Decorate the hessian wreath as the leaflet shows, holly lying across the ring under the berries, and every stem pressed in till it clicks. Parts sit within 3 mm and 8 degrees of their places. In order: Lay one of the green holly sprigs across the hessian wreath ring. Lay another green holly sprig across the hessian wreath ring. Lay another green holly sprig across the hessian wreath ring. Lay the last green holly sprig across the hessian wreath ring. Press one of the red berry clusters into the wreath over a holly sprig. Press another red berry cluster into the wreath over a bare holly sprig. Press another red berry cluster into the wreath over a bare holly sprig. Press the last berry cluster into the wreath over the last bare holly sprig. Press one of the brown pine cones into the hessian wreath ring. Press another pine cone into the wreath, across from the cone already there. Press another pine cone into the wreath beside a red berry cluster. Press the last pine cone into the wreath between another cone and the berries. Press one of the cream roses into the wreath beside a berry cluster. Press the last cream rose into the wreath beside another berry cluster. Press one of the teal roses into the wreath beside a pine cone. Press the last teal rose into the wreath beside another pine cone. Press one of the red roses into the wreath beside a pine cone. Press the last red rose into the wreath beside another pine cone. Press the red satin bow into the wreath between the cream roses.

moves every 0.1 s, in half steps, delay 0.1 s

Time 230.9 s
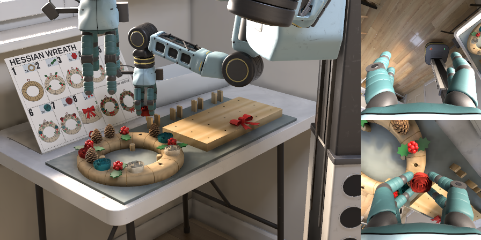C523 R473662661501600501507499600025t520479629i519521630m481520630r481479630e541621628 L467582493500600500495500600112t519566631i519434631m481434631r481566631e531539452

Rt498515495i501472487m501472487r501529487
Ri501472487m501473487r501529487
Ri501472487m501472487r501529487
R502500502
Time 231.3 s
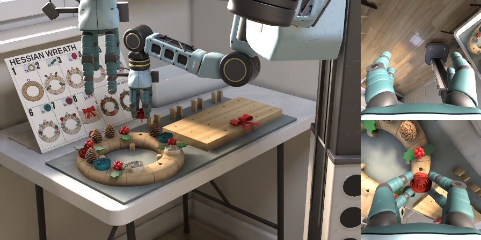C523 R471663659500600501507499600026t519479630i519521630m481520630r481479630e539620627 L467582493500600500495500600112t519566631i519434631m481434631r481566631e531539452

R502502502
R498512502i501472487m501473487r501529486
R495524503
R493532504i501472487m501473487r501529487e496500511
R493536504i501472487m501473487r501529487
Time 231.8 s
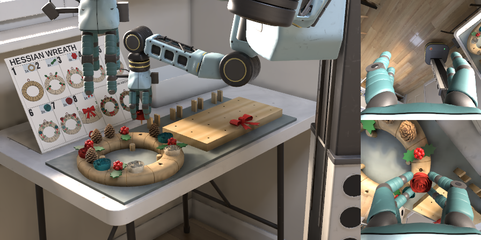C523 R470664659500600501507499600026t519479630i519521630m481520630r481479630e539620627 L467582493500600500495500600112t519566631i519434631m481434631r481566631e531539452

R496536503t499517494i501470486m501471486r501531485
R500534502t499520492i501466482m501467482r501534482
R502530502t499523490i501463479m501464479r501538478
R502528502t499517494i501470485m501471485r501531485
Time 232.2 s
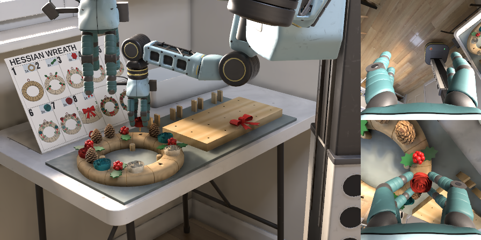C523 R469670659500600501507499600026t519479630i519521630m481520630r481479630e539620628 L467582493500600500495500600112t519566631i519434631m481434631r481566631e531539452

R502530502i501470485m501471485r501531485
R502532502i501470485m501470485r501531484
R502530502t499518494i501469485m501470485r501532484
R500528502i501469485m501470485r501532484
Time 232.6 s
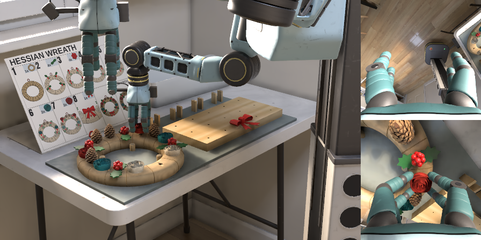C523 R469675659500600501507499600025t520479630i519521630m481520630r481479630e539620628 L467582493500600500495500600112t519566631i519434631m481434631r481566631e531539452

R500524500i501469485m501470485r501532484
R502524500t498519493i501467483m501468483r501534482
R502524502t498522491i501463479m501464479r501537479
R502522502t499526488i500460476m500461476r500540476
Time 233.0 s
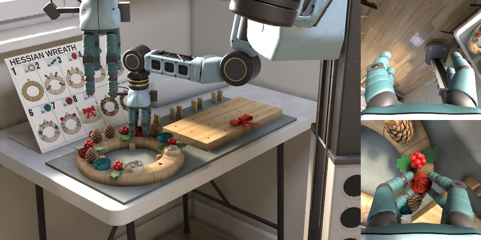C523 R469677659500600501507499600025t519479630i519521630m481520630r481479630e539620628 L468582492500600500495500600112t519566631i519434631m481434631r481566631e531539453

Rt499527486i500459473m500459474r500541474
R502522502
Rr500541474
hold
R502516502t499527487i500458473m500459473r500542473
R502504502i500458472m500458472
